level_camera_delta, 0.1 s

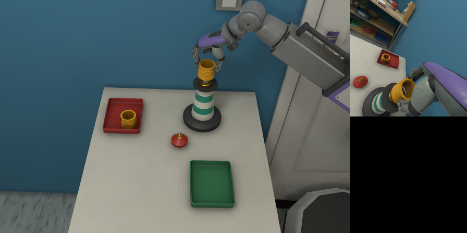R 113 728 946, 0 100 0, -89 0 45, 46, tips 16 15 122, 24 76 123, 6 76 123, -8 29 64, -17 31 56. Camera 970, 1 71 70, 100 -2 0

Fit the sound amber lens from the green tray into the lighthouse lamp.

R500524500500500500485t501522495i499489499m500486496r499500498l500500501
